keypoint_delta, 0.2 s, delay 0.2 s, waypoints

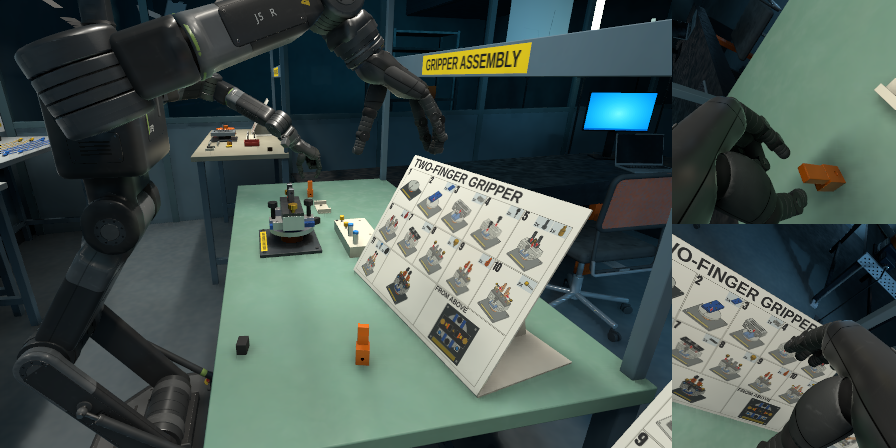R 92 99 608, 0 100 0, 98 0 20, 96, tips 15 -12 123, 21 106 124, 4 106 125, -13 107 122, -28 104 102. L -99 342 1423, -3 97 26, -99 0 -14, 19, tips 14 -23 125, 15 -70 126, 6 -44 74, -10 -40 66, -21 -39 60. Base. Camera 429, 0 35 94, 100 0 0

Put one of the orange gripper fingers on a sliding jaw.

R500500500500500499500500499t500500500 L501502500495500498504501499t500500500i500500500m500500500l500500500 B500500500
